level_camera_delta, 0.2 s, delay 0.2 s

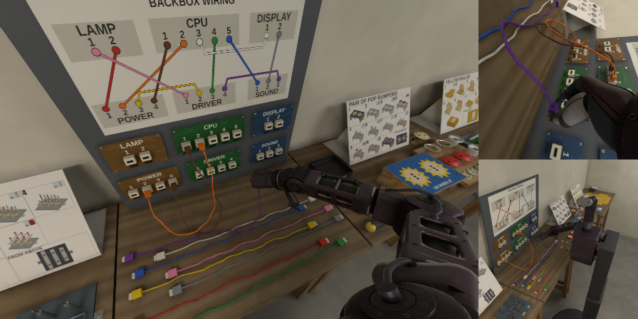R 67 552 467, -5 73 68, -100 -3 -4, 7, tips 12 25 104, 13 51 105, 6 37 53, -9 36 47, -18 35 43. Base. Head -23 43. Camera 1527, 0 68 73, 100 0 0

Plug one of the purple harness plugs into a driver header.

R454499518499466501493t502512497i502488496m500500500r500499500l500500500 B500500500
